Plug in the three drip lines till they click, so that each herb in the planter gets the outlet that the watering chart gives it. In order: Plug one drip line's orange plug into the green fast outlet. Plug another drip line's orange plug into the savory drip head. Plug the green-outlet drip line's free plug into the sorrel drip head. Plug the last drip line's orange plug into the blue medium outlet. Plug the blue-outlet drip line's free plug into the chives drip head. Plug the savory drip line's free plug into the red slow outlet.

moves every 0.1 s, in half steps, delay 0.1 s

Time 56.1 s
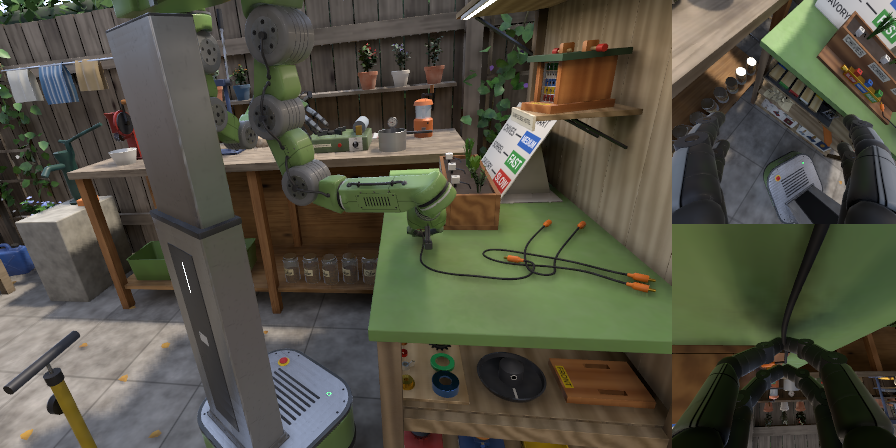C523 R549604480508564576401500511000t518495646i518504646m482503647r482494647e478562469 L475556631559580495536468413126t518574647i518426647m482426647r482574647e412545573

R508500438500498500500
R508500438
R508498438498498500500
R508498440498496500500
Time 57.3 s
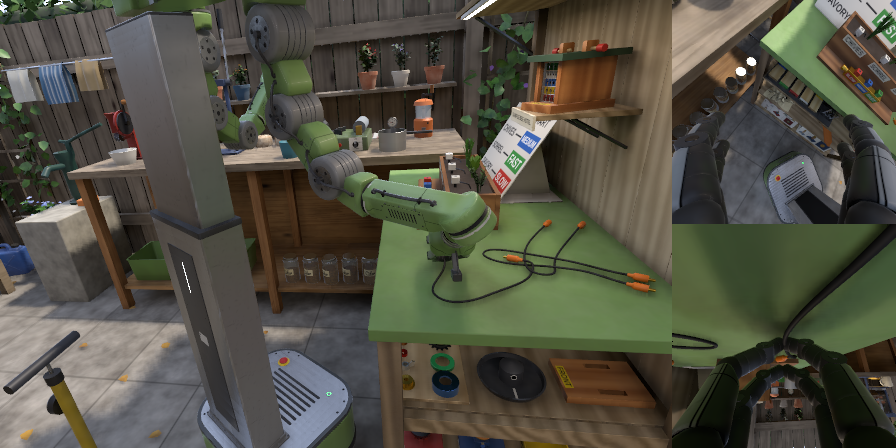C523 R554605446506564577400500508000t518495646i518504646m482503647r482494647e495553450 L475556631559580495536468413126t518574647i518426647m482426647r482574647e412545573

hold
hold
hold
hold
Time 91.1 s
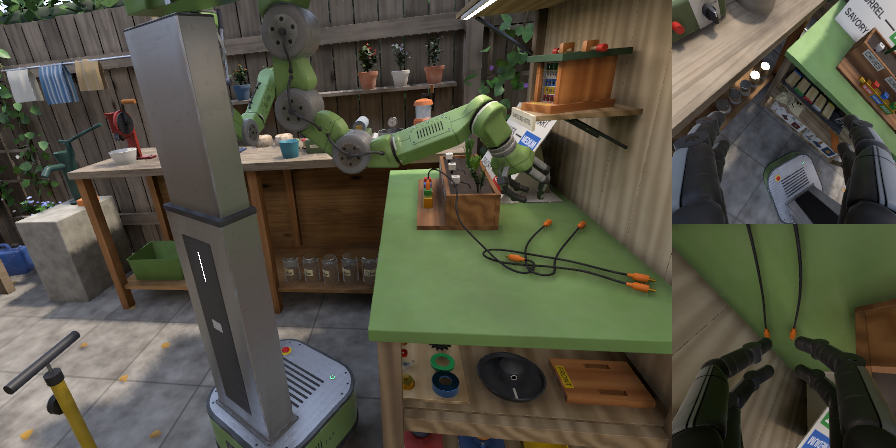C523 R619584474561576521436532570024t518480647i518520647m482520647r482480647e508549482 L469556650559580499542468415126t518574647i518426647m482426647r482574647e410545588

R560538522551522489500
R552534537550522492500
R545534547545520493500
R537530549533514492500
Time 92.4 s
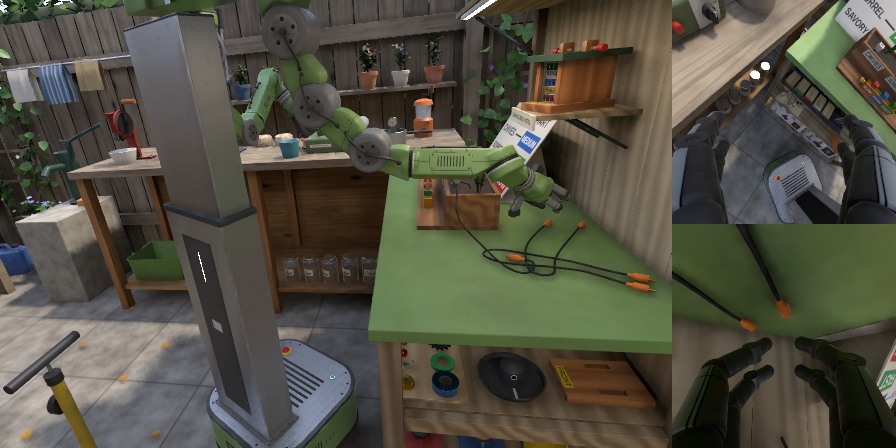C523 R636595487573557539453500588024t518480647i518520647m482520647r482480647e516548481 L469556650559580499542468415126t518574647i518426647m482426647r482574647e410545588

R498496501
hold
hold
hold
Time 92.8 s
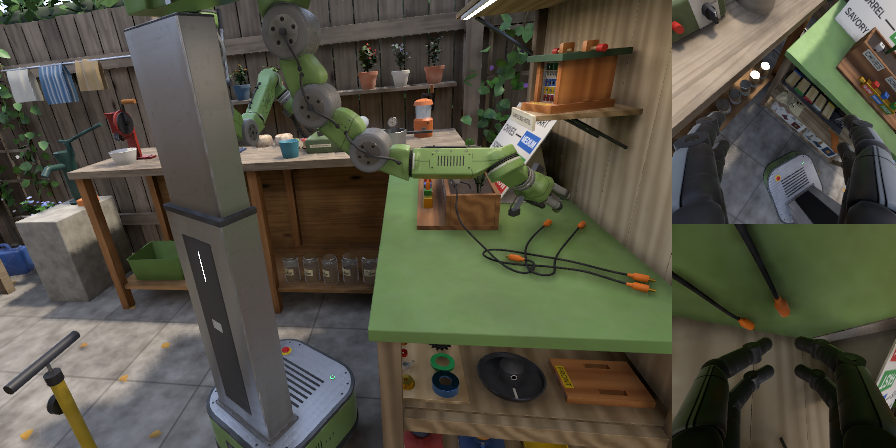C523 R636595487573557539453500588024t518480647i518520647m482520647r482480647e516548481 L469556650559580499542468415126t518574647i518426647m482426647r482574647e410545588

R496506499499500502500
R496514499498500506500
R496524499496500509500
R498530499495500511500
R498530499496500509500
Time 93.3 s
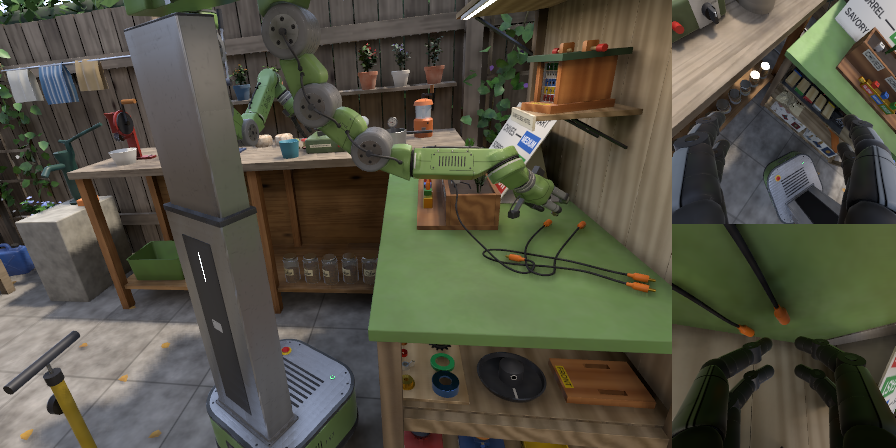C523 R635600487570561538453500588024t518480647i518520647m482520647r482480647e518547481 L469556650559580499542468415126t518574647i518426647m482426647r482574647e410545588

R496526499497500505500
R496524499
R498518499
R496512499
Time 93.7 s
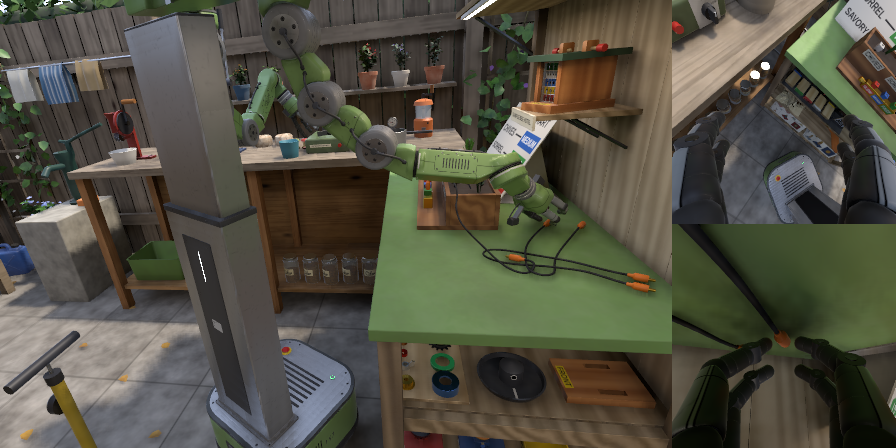C523 R636606487568564537453499588024t518480647i518520647m482520647r482480647e520547481 L469556650559580499542468415126t518574647i518426647m482426647r482574647e410545588

R496508499
hold
Rt501500500
hold
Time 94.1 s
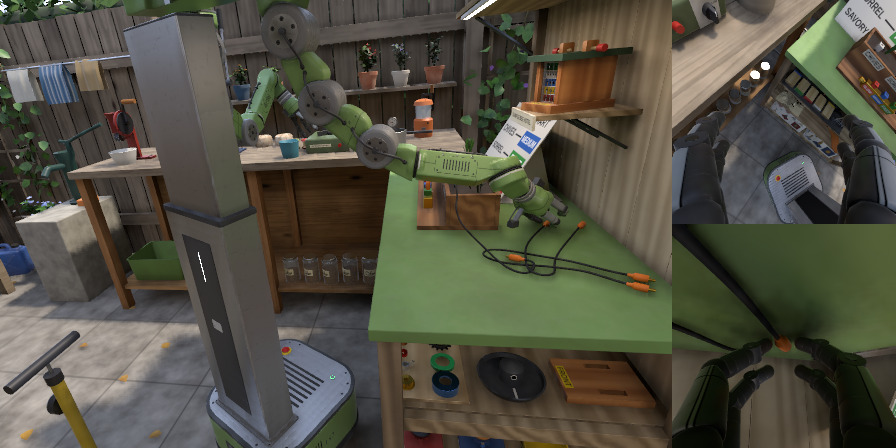C523 R636606487568564537453500588024t518480647i518520646m482520647r482480647e521546481 L469556650559580499542468415126t518574647i518426647m482426647r482574647e410545588

hold
Rt500505500i500495500m500495500r500505500
hold
Rt500506500m500495500r500506500
Rt500506500i500494500m500495500r500506500
Rt500506500m500495500r500506500
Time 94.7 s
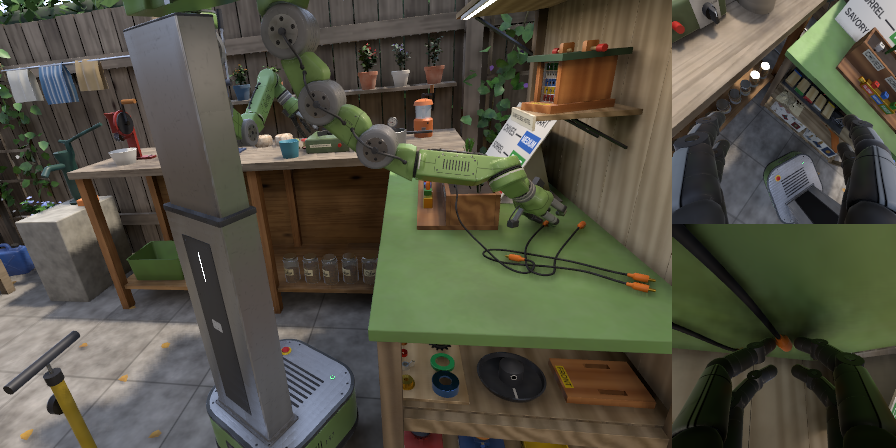C523 R635606487568564537453499588016t518486647i518518647m482514647r482486647e521546481 L469556650560580499542468415126t518574647i518426647m482426647r482574647e410545588

Rt500506500i500494500m500495500r500506500
Rt500501500i500498500m500495500r500506500
Ri500498499m500495500r500506500
Rm500495500
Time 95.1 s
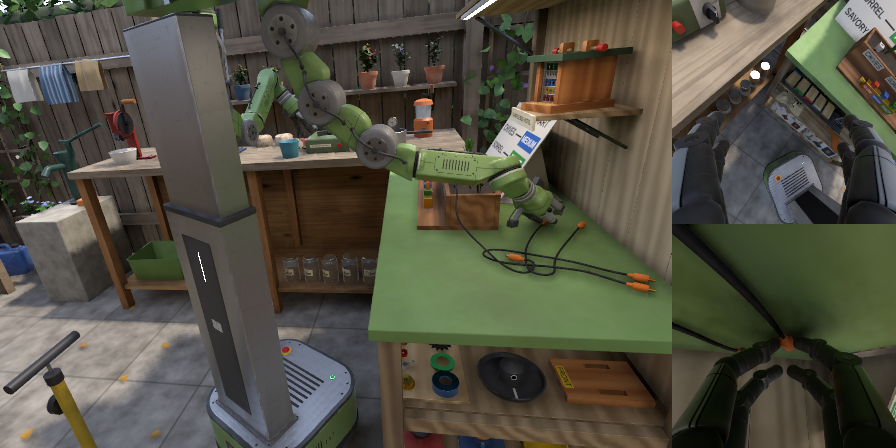C523 R635606487568564537453499588013t518489648i518518648m482509647r482492647e521546481 L469556650560580499542468415126t518574647i518426647m482426647r482574647e410545588

Rt500509497i500488496m500492496r500509496
Rt500520490i500471487m500476485r500525484
Rt501529482i500457474m500463472r500537471
Rt501529481i500453469m500461470r500539468
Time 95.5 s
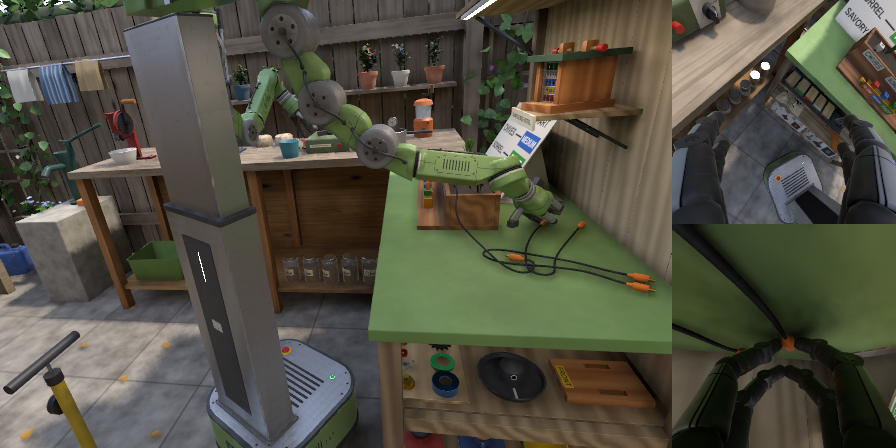C523 R635606487568564537453499588009t518493646i518518647m482506645r482496646e521546481 L469556650560580499542468415126t518574647i518426647m482426647r482574647e410545588

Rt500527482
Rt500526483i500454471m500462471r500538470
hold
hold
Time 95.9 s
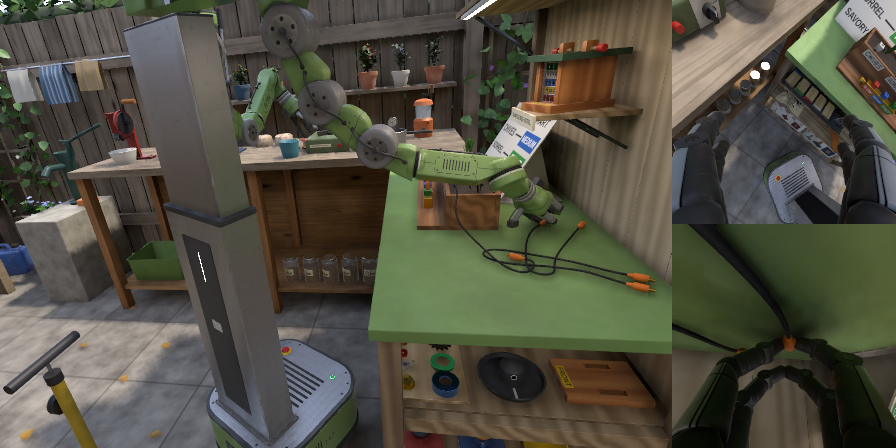C523 R636606487568564537453499588008t518494645i518518647m482505645r482496645e521546481 L469556650560580499542468415126t518574647i518426647m482426647r482574647e410545588

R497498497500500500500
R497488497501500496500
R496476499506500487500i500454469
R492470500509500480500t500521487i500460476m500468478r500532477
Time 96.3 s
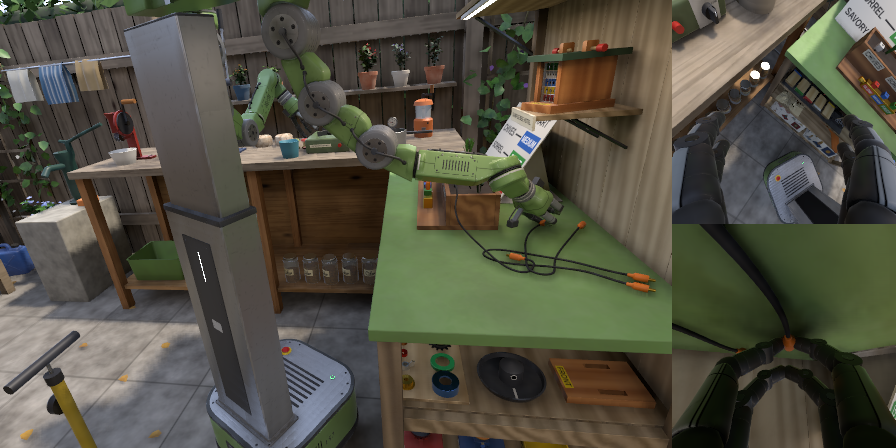C523 R635604487570560538453499588007t519494645i518517647m482505645r482496645e518548481 L470556650559580499542468415126t518574647i518426647m482426647r482574647e410545588

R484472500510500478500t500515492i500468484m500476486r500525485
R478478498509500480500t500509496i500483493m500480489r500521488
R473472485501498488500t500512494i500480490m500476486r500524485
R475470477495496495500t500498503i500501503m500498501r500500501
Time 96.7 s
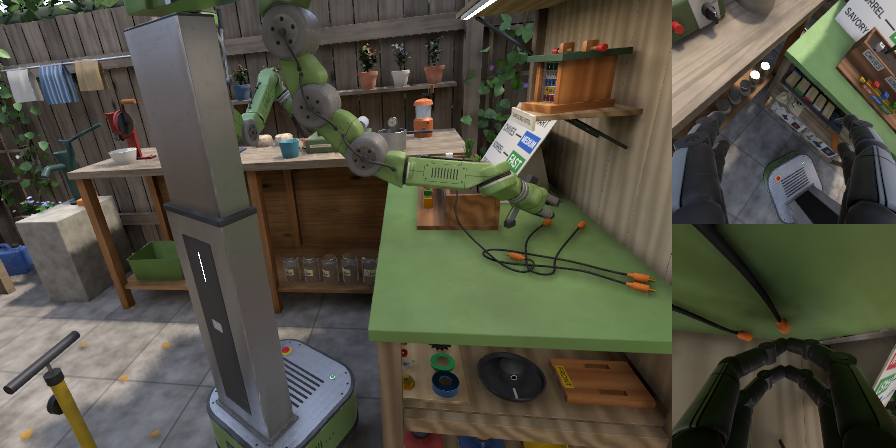C523 R632599486577549541453500588000t519498644i518508644m482506645r482496646e511552481 L469556650559580499542468415126t518574647i518426647m482426647r482574647e410545588

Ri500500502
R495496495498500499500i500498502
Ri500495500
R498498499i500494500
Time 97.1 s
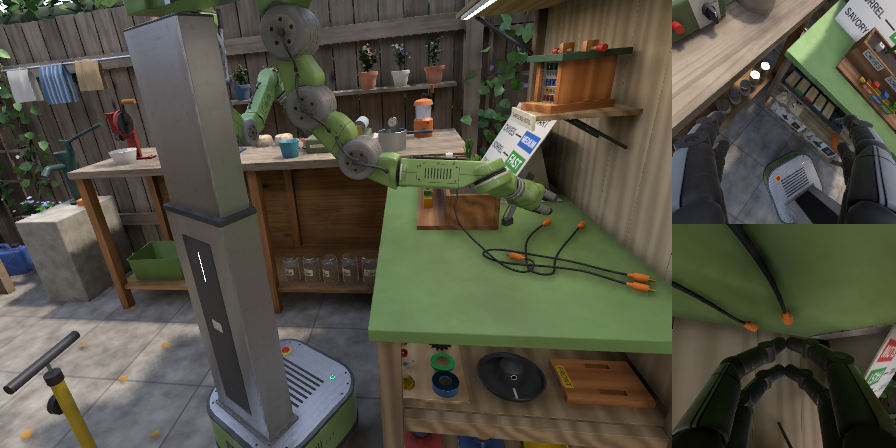C523 R630596484577550540452503588000t519495647i518509647m482507647r482493648e509552481 L469556650559580499542468415126t518574647i518426647m482426647r482574647e410545588

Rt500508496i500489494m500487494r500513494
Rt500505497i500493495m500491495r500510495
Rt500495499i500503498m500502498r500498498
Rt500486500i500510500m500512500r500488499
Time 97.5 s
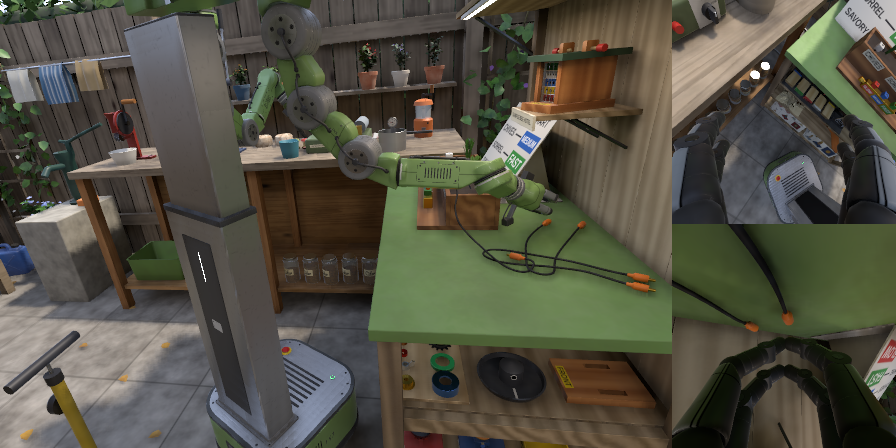C523 R630596484577550540452503588000t519495646i518508646m482507646r482494647e509552481 L469556650559580499542468415126t518574647i518426647m482426647r482574647e410545588

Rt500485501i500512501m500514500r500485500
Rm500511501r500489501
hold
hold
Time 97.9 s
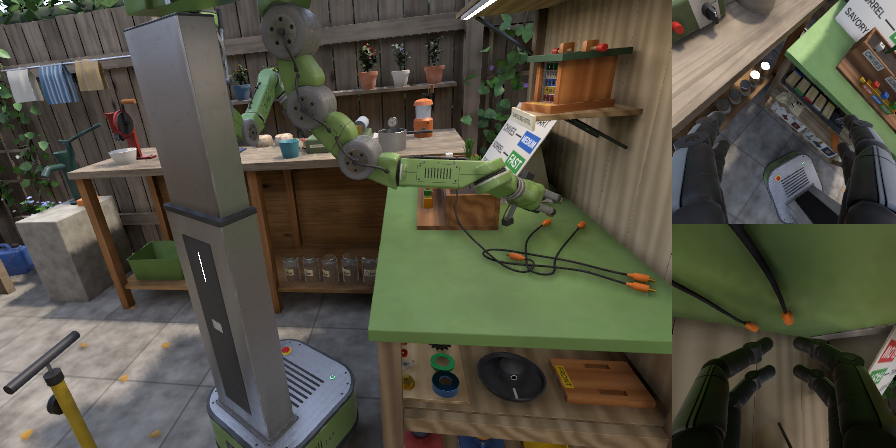C523 R630596484577550540452503588024t519480647i518520647m482520647r482481647e509552481 L469556650559580499542468415126t518574647i518426647m482426647r482574647e410545588

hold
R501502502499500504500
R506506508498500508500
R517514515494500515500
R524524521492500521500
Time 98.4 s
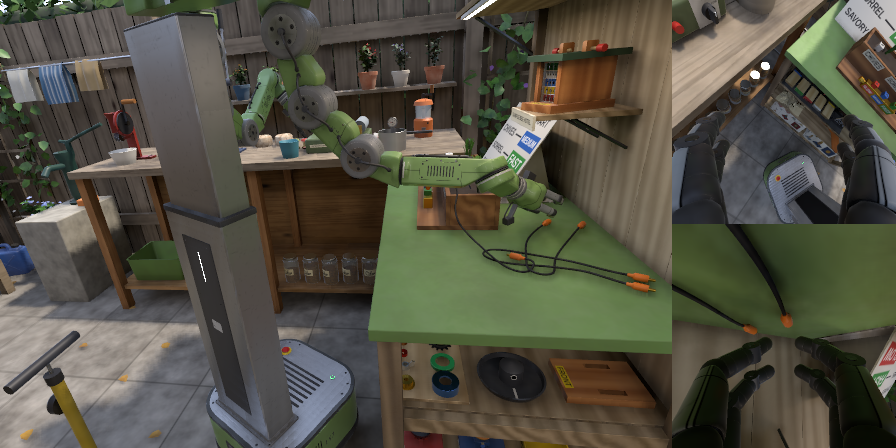C523 R632599485574555539452502588024t519480647i518520647m482520647r482480647e513550481 L469556650559580499542468415126t518574647i518426647m482426647r482574647e410545588

R522524518492500521500
R513524512496500515500
R507522506498500508500
R499522502
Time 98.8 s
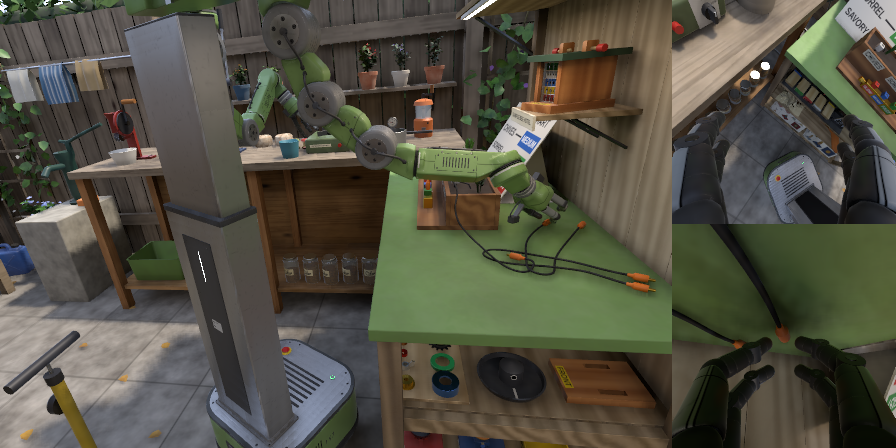C523 R636605488567564537451500587024t519480647i518520647m482520647r482480647e521546481 L470556650559580499542468415126t518574647i518426647m482426647r482574647e410545588

R496516499
R496510499
hold
hold
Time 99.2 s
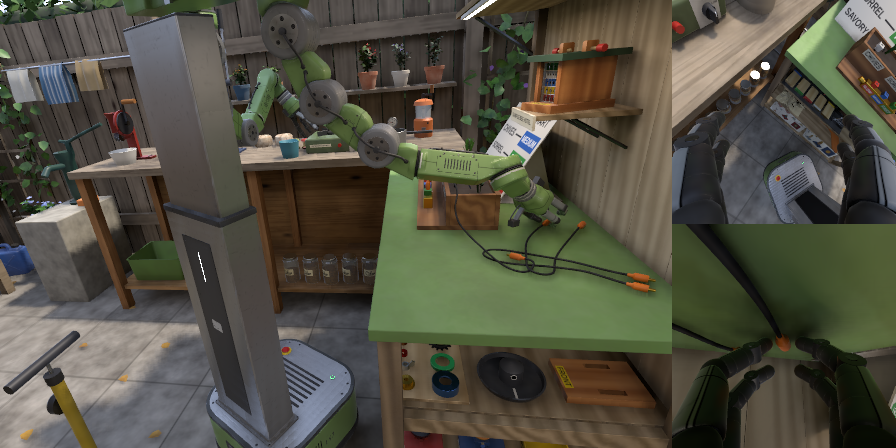C523 R636606488567564537452500588024t518480647i518520647m482520647r482480647e522546481 L469556650560580499542468415126t518574647i518426647m482426647r482574647e410545588

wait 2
Rt500501500i500499500m500499500r500501500
Rt500505500i500495500m500495500r500505500
hold
Rt500505500m500495500r500505500
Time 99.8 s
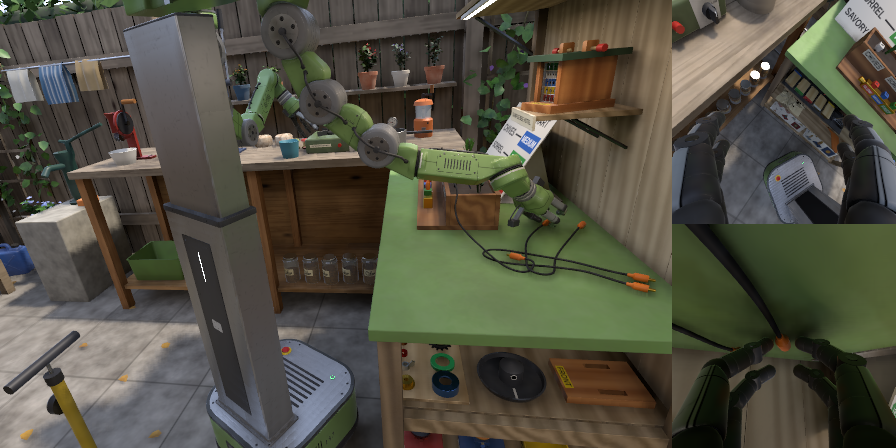C523 R636606488567564537452500588020t518484647i518520647m482516647r482484647e522546481 L469556650560580499542468415126t518574647i518426647m482426647r482574647e410545588

Rt500505500i500495500m500495500r500505500
Rt500505500i500494500m500495500r500505500
Rt500505500m500495500r500505500
Rt500505500i500494500m500495500r500506500
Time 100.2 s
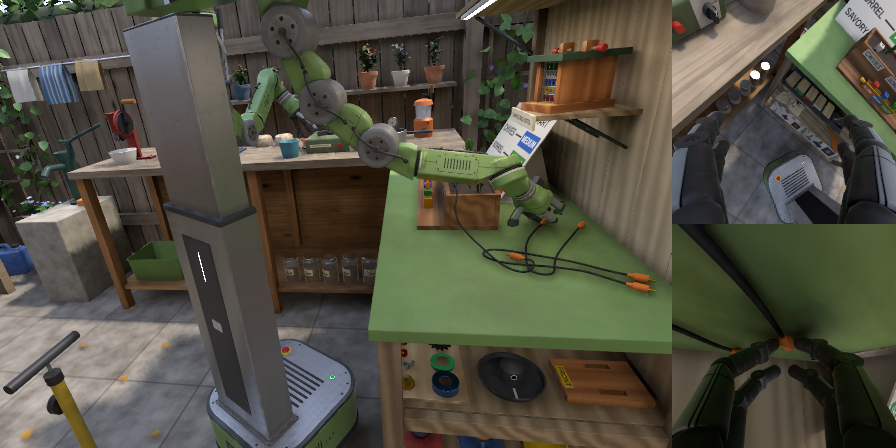C523 R636606489567564538451499587014t518489647i518519647m482511647r482489647e522546481 L469556650560580499542468415126t518574647i518426647m482426647r482574647e410545588

R499512498t500500499i500498499m500495500r500506500
Rt500502499i500496498r500503499
Rt500508497i500487496m500491496r500509496
Rt500514495i500478492m500483491r500516491
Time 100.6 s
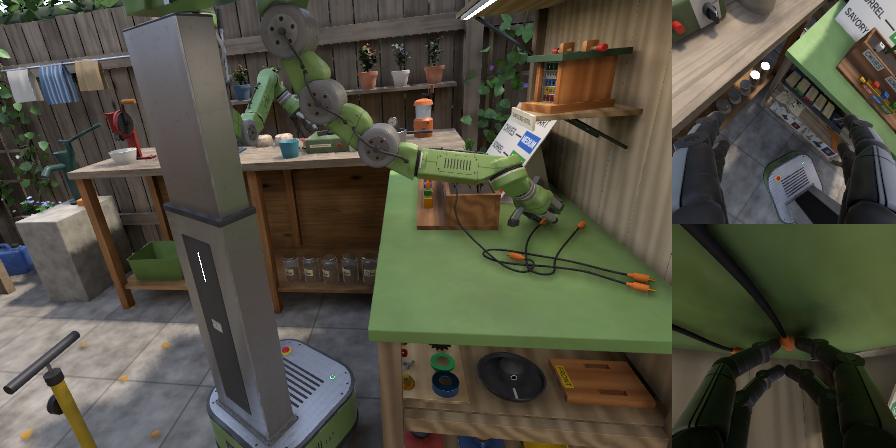C523 R636606488567564538452499587011t518492646i518519647m482506646r482494646e522546481 L469556650560580499542468415126t518574647i518426647m482426647r482574647e410545588

Rt500515493i500472489m500479488r500521488
Ri500473489m500480488
Rt500514493
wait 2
R497500497499500498500
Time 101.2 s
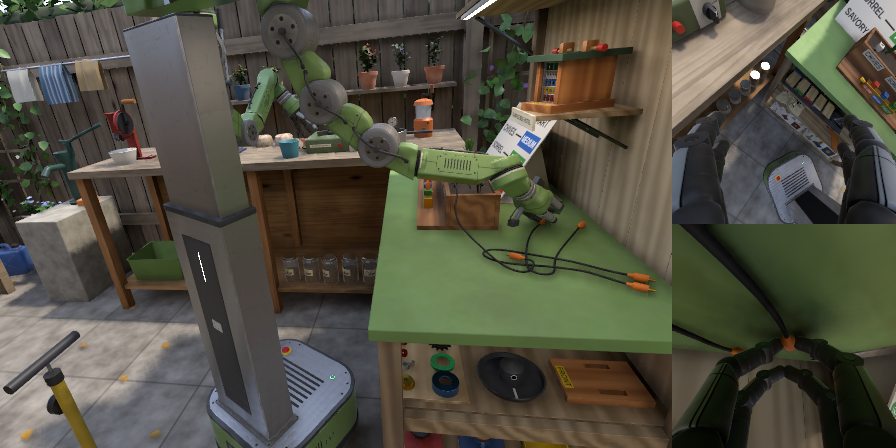C523 R636606489567564538452499587009t518493646i518518646m482505645r482495646e522546481 L469556650560580499542468415126t518574647i518426647m482426647r482574647e410545588

R496490499502500494500
R494478498505500489500
R492470498509500482500t500512494i500477491m500483491r500517491
R484474500512500478500t500510495i500479492m500486493r500515493
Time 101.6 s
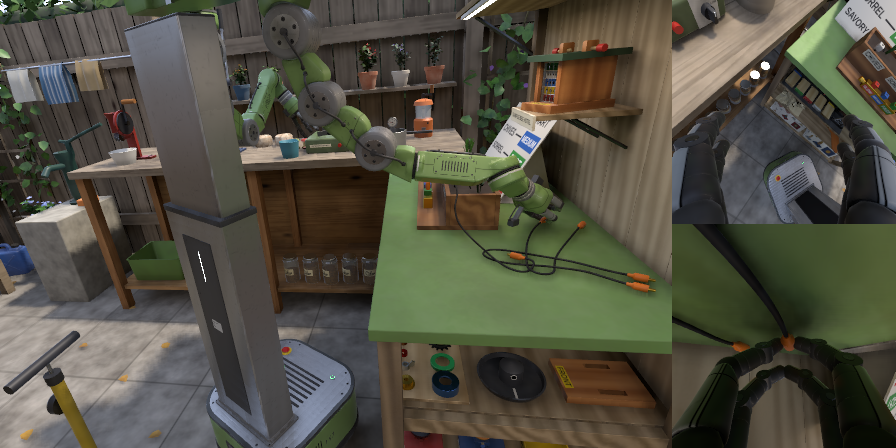C523 R636603488572558540452500588009t518493646i518518647m482505645r482495646e518549481 L470556649559581499542468415126t518574647i518426647m482426647r482574647e410545588

R478476498510500478500t500512494i500477490m500483491r500517491
R473466485501498488500t500514493i500475489m500481490r500519489
R469452469488496497500t500515493i500474489m500480489r500520489
R461436459473492501500
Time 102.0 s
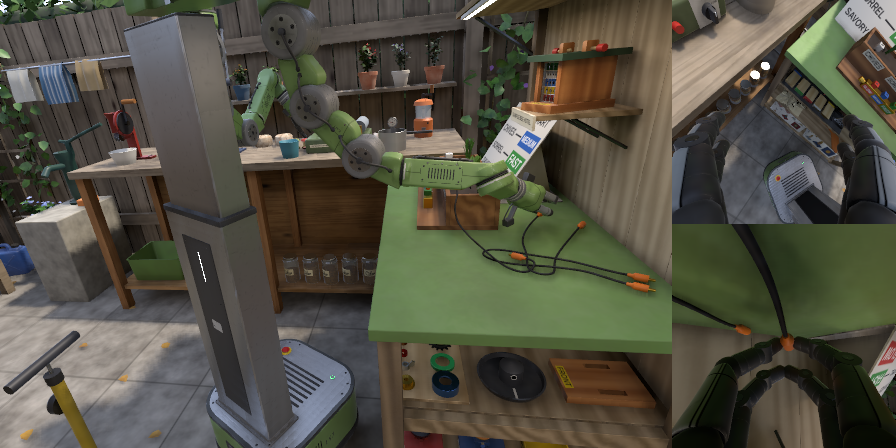C523 R631595485576551541451504587009t518492646i518517647m482505645r482495645e510552481 L469556650559580499542468415126t518574647i518426647m482426647r482574647e410545588

R449430458458488501500t500515492r500520489
R440426461448488503500
R430430473443486504500
R423434488443484506500
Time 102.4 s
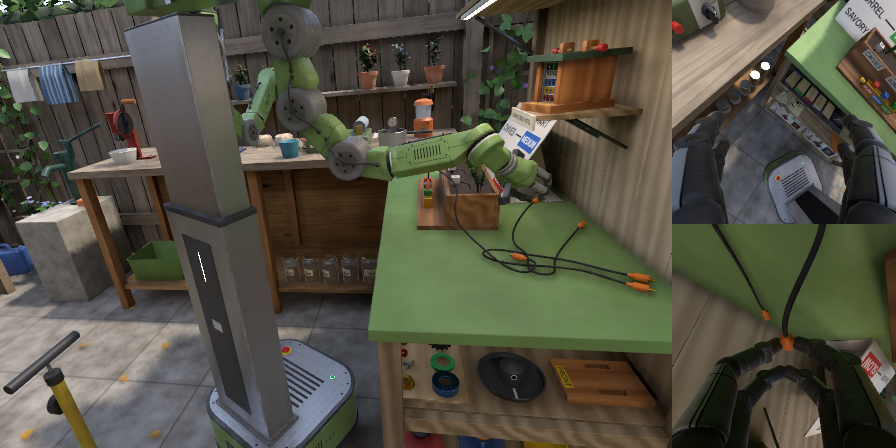C523 R618581477572564527443533575009t518492646i518517647m482505645r482495645e500553484 L469556650559580499542468415126t518574647i518426647m482426647r482574647e410545588

R419438501444484508500
R422438513446484510500
R428436520445482514500
R438434529446482517500
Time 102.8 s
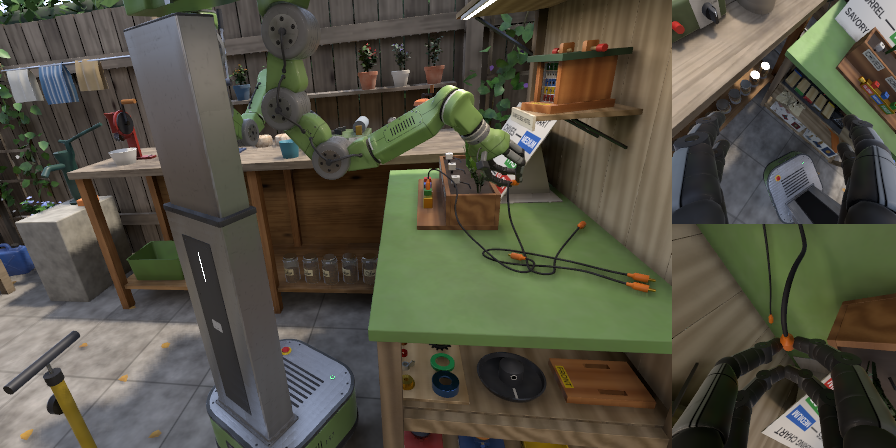C523 R602568479565575506432555549009t518492646i518517647m482505645r482495645e492552489 L469556650559580499542468415126t518574647i518426647m482426647r482574647e410545588

R447434538447480519500
R456440550450478524500
R463448563450478526500
R468460574452478527500
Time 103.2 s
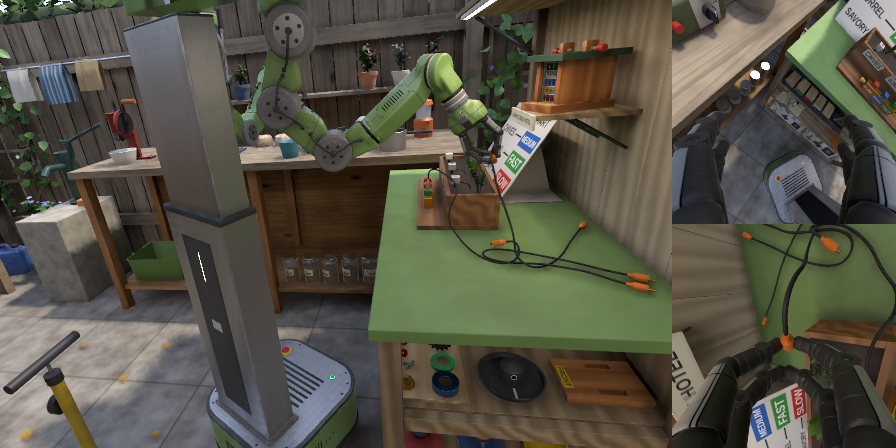C523 R591555491552583482417555512009t518493646i518517647m482505645r482495645e494547493 L469556650559580499542468415126t518574647i518426647m482426647r482574647e410545588

R468472583454476527500
R469486587454472525500
R466502588454470525500
R468520583457468524500
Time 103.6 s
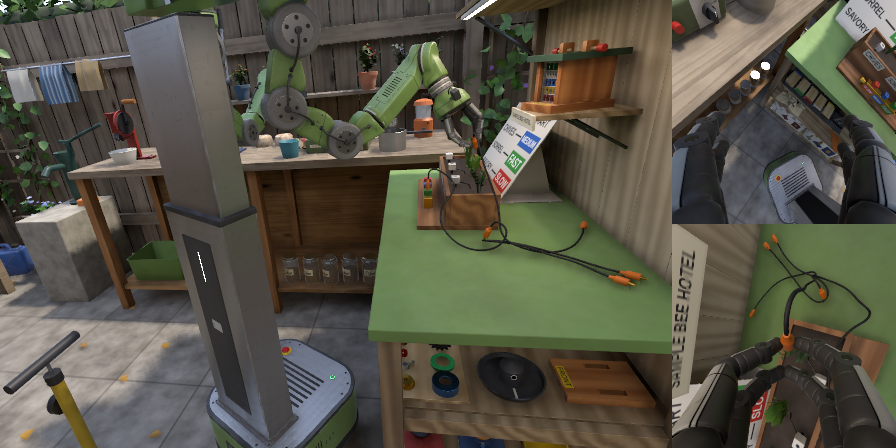C523 R585553507543583466410540482009t518493646i518517647m482505645r482495645e498543502 L469556650559580499542468415126t518574647i518426647m482426647r482574647e410545588

R472536575457468522500
R482554561461470521500t500510496i500481492m500486493r500514493
R489566549466474520500t500506498i500486495m500492497r500508497
R496564530477482515500
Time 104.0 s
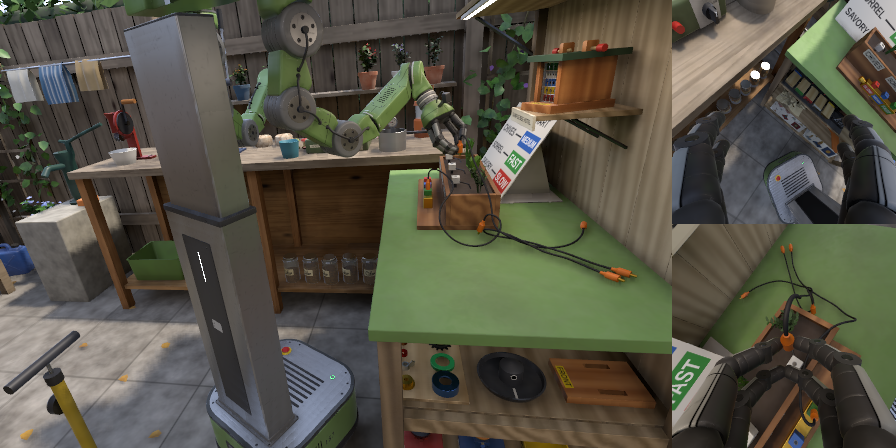C523 R580566521540577450413513452010t518492647i518517647m482506646r482495646e498545509 L469556650559580499542468415126t518574647i518426647m482426647r482574647e410545588

R498552516487488509500m500492496r500508496
R498530506t500509496i500484494m500489495r500511495
Rt500508497i500487495m500491496r500509496
hold
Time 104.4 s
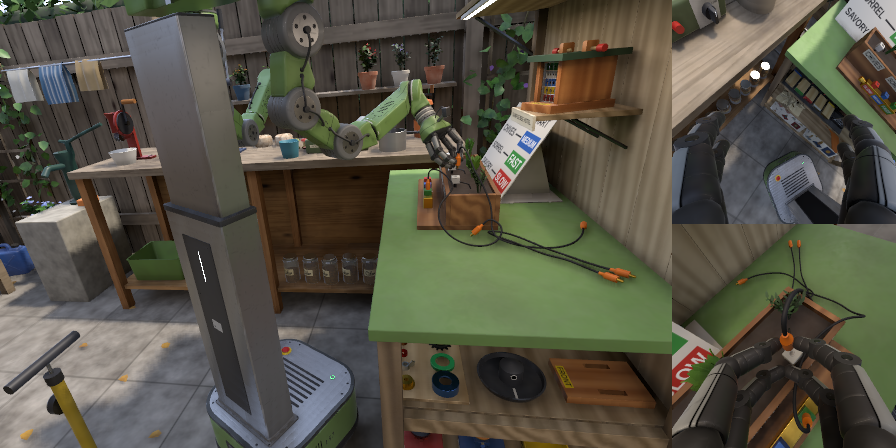C523 R580571523539576448415509449010t518491647i518517647m482506646r482495646e497546510 L469556650559580499542468415126t518574647i518426647m482426647r482574647e410545588

hold
hold
hold
R499498496
R500498494
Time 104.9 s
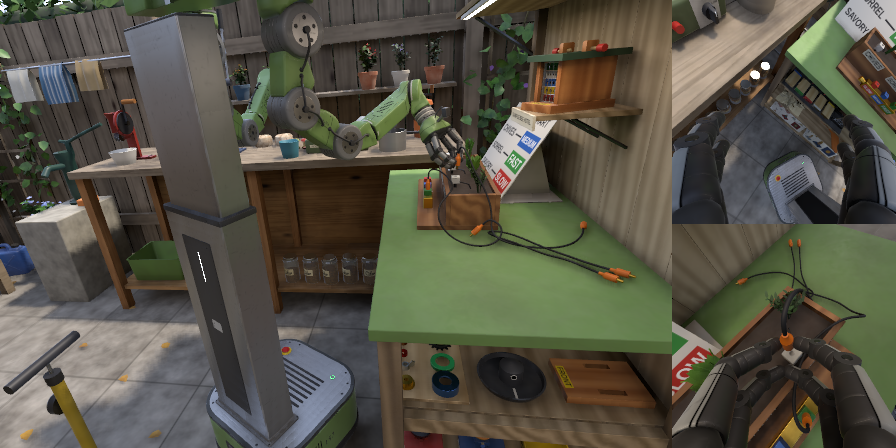C523 R580571523539576448415509449010t518491647i518517647m482506646r482495646e497546510 L469556650559580499542468415126t518574647i518426647m482426647r482574647e410545588

hold
R499500498
hold
hold
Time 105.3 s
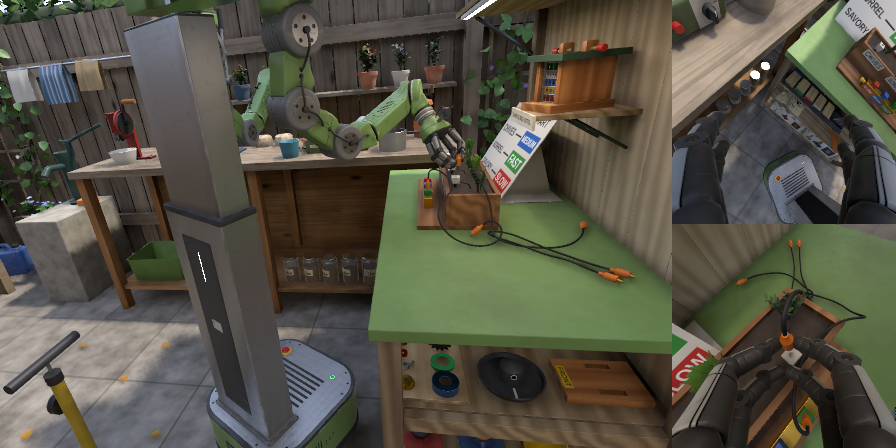C523 R580571522539576448415509449010t518491647i518517647m482506646r482495646e497547509 L469556650559580499542468415126t518574647i518426647m482426647r482574647e410545588

R498502499
R496506501t500511494i499481492m500486493r500514493
R493510502499500498500t500515492i499476489m500481489r500519489
R493512502
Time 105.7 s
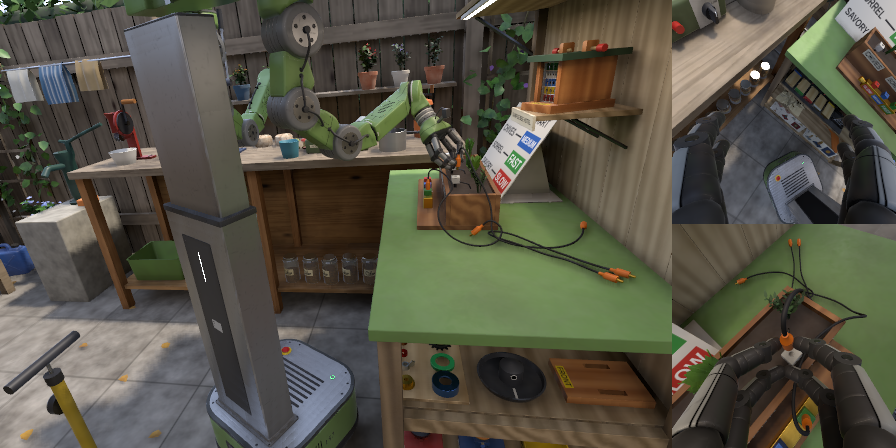C523 R580572523540576448415509449009t518492647i518517647m482506646r482495646e497547509 L469556650559580499542468415126t518574647i518426647m482426647r482574647e410545588

R495510503501502498500i499475489m500481490r500519490
R496508501i499475489r500519490
hold
hold
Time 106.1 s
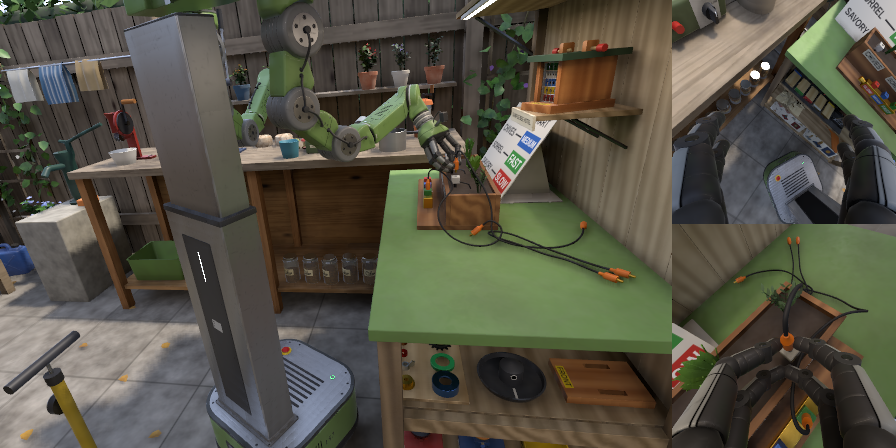C523 R579575523540575448414510449009t518492646i518517647m482505645r482495645e496548509 L469556650559580499542468415126t518574647i518426647m482426647r482574647e410545588

hold
R501502498501506502500
R503504497505510505500
R503506497505510505500
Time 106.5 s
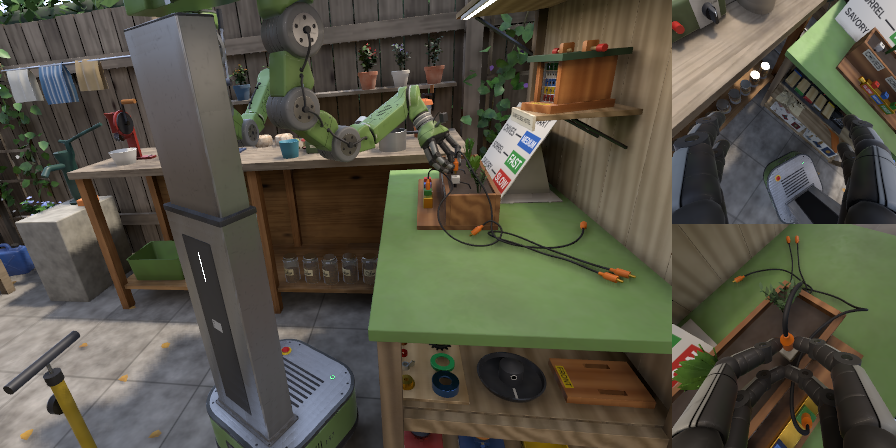C523 R579575523537577447412510453009t518492646i518517647m482506645r482495645e498547510 L469556650559580499542468415126t518574647i518426647m482426647r482574647e410545588

R501510498
R500512500501502502500
R498512499
R499512498
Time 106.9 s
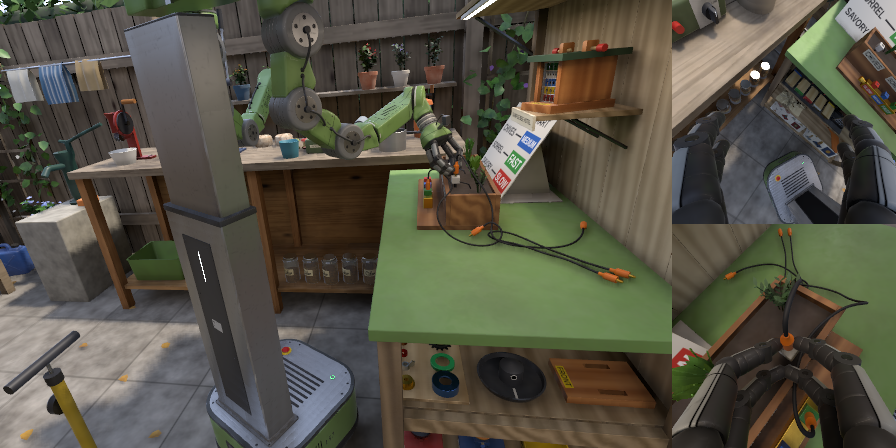C523 R580577523534578447411508455009t518492646i518517647m482506645r482495645e499546510 L469556650559580499542468415126t518574647i518426647m482426647r482574647e410545588

R499512498500500500500t500518491i500471486m500477487r500523487
Rt500521489i500467483m500473483r500527483
Rt500524486i500463479m500469479r500531479
Rt500526484i500460476m500466476r500534476
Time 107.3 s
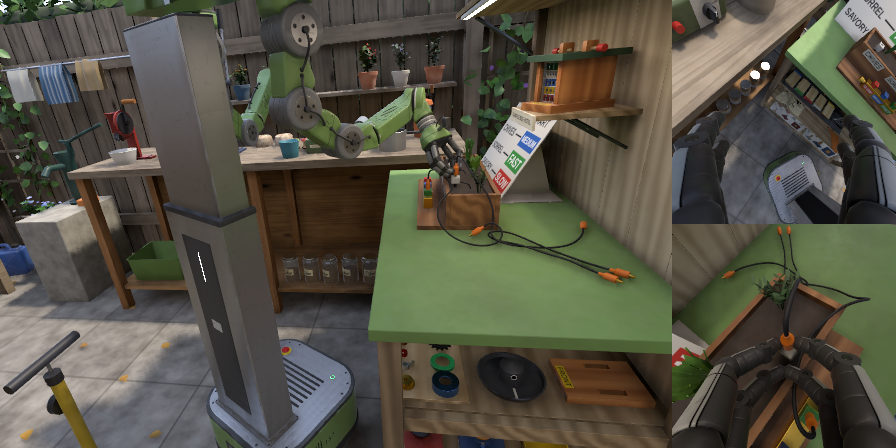C523 R580578523534578447411509455008t518493646i518517647m482505645r482495645e499547510 L469556650560580499542468415126t518574647i518426647m482426647r482574647e410545588

Rt500529482i500456472m500463472r500537472
Rt500530480i500455470m500461470r500538470
R499510498
R499514498
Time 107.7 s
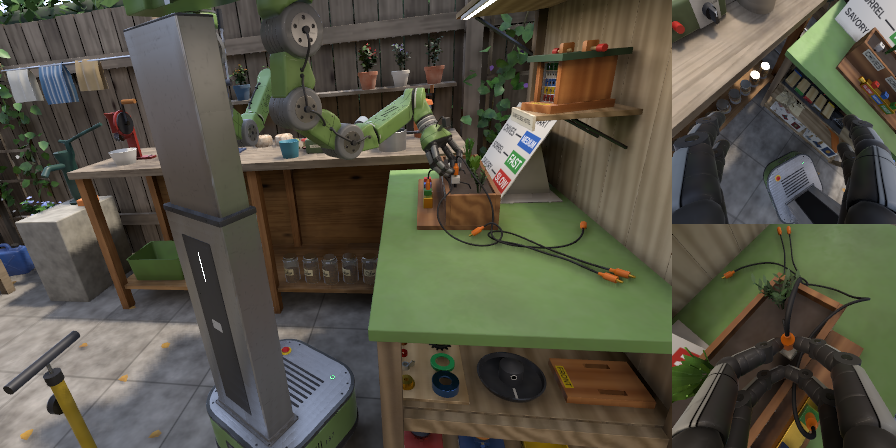C523 R580578523534578447411509455007t519494646i518517647m482505645r482496645e499547510 L469556650560580499542468415126t518574647i518426647m482426647r482574647e410545588

R501520498
R501526498
R501528498
R503526497
